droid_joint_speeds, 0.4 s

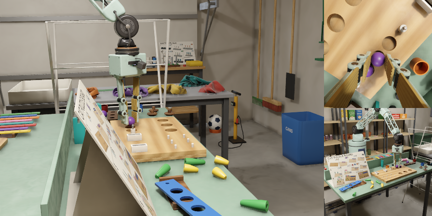R joints -1 56 84 0 40 -119, 931 15 67, 0 0 -100, -87 -50 0, 36. Torso joints 229. Base. Camera 782 -1412 396, 18 96 -20, 98 -19 -2

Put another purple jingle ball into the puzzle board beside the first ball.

[0.00, 0.03, 0.01, 0.00, -0.03, 0.00, 0.85, 0.000, 0.000, 0.000, 0.000]
